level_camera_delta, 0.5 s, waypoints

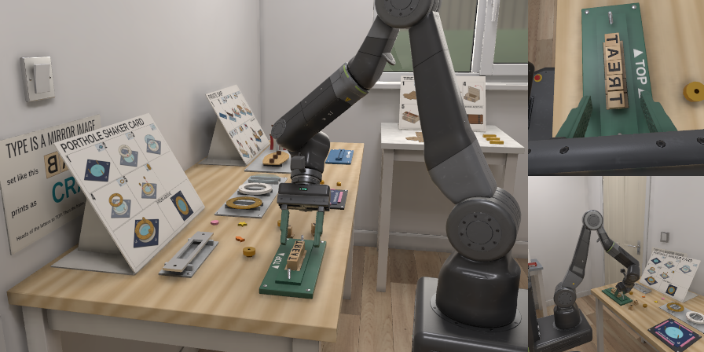R 74 411 992, -12 81 -57, -98 1 22, 60. Base. Camera 452, 0 26 97, 100 1 0

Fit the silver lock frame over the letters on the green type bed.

R433469504501500500500 B500500500
